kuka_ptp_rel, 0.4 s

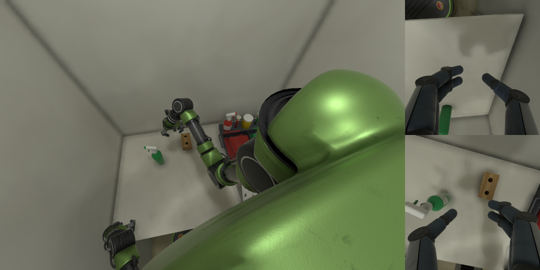R joints 6 11 104 39 -100 102, 565 -208 1063, 18 -4 -98, -16 -99 2, 56, tips 0 -37 145, 12 36 146, -12 36 147. L joints 0 -33 112 -39 -44 -100, 348 254 892, 30 -11 -95, 58 81 10, 34, tips 0 26 146, 12 -25 146, -12 -25 147. Torso joints 789. Base. Head -38 57. Camera 87 -43 1781, 42 -33 -84, -62 -78 0

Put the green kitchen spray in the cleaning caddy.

R: PTP_REL {A1 -10.45, A2 5.80, A3 -8.52, A4 2.45, A5 -2.45, A6 -11.16}
R: GRIP(55.9)
